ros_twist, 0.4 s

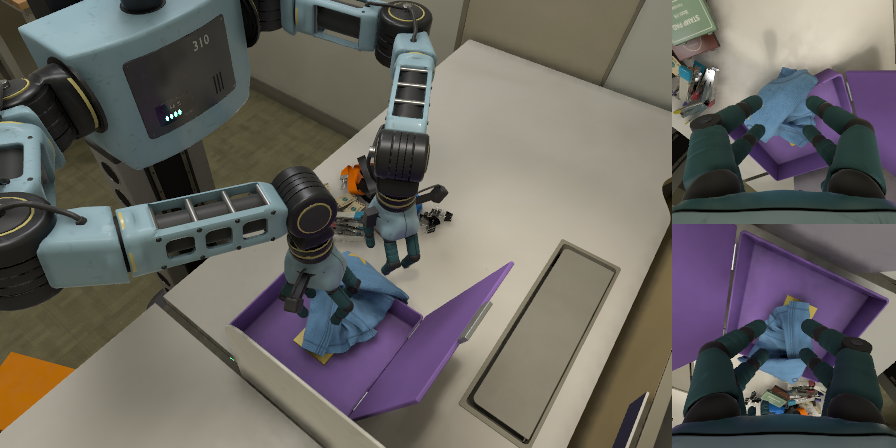R 490 -104 916, 11 1 -99, -92 -38 -10, 35, tips 19 -26 131, 19 26 131, -19 26 131, -19 -25 131. L 506 52 902, -1 0 -100, 87 -49 -1, 44, tips 19 30 131, 19 -30 131, -19 -30 131, -19 30 131. Base. Camera 745 -386 1563, -40 50 -77, 78 62 0

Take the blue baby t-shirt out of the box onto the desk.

right_twist: {linear: {x: -0.026, y: 0.003, z: -0.071}, angular: {x: -0.01, y: 0.15, z: 0.13}}
right_gripper: {position: 0.036}
right_thumb: {thumb_x: 0.000, thumb_y: 0.000, thumb_z: 0.000}
right_index: {index_x: 0.000, index_y: 0.000, index_z: 0.000}
right_middle: {middle_x: 0.000, middle_y: 0.000, middle_z: 0.000}
right_ring: {ring_x: 0.000, ring_y: 0.000, ring_z: 0.000}
left_twist: {linear: {x: 0.021, y: -0.016, z: -0.019}, angular: {x: 0.01, y: -0.01, z: -0.72}}
left_gripper: {position: 0.044}
left_thumb: {thumb_x: 0.000, thumb_y: 0.000, thumb_z: 0.000}
left_index: {index_x: 0.000, index_y: 0.000, index_z: 0.000}
left_middle: {middle_x: 0.000, middle_y: 0.000, middle_z: 0.000}
left_ring: {ring_x: 0.000, ring_y: 0.000, ring_z: 0.000}
cmd_vel: {linear: {x: 0.000, y: 0.000}, angular: {z: 0.000}}
